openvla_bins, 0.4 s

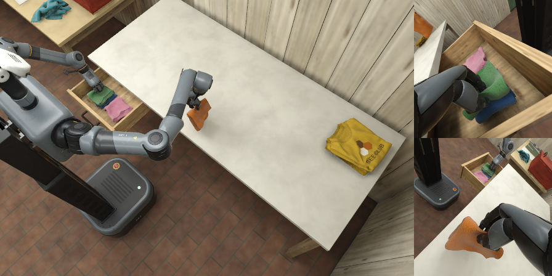R -51 -148 1469, 27 58 76, -75 -37 55, 7, tips 17 37 122, 25 61 124, 6 60 124, -13 56 121. L -677 -296 1861, -3 38 92, -75 -62 24, 8, tips 17 -36 123, 25 -61 124, 6 -61 124, -14 -58 121. Base. Camera 2230, -4 -44 -90

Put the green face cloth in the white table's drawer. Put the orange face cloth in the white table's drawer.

128 128 128 128 128 128 0 128 128 128 128 128 128 128 128 128 128 128 128 128 128 128 128 128 128 94 128 143 130 129 118 130 128 121 129 127 121 128 128 128 128
